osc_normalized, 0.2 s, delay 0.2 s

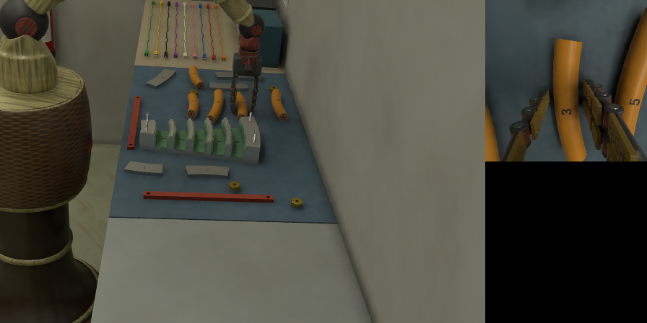R 650 281 24, -1 0 -100, -99 -10 1, 47. Base. Camera 641 -1599 935, 1 86 -51, 99 4 10

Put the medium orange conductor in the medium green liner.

[0.000, 0.000, 0.000, 0.000, 0.000, 0.000, 0.68, 0.000, 0.000, 0.000]
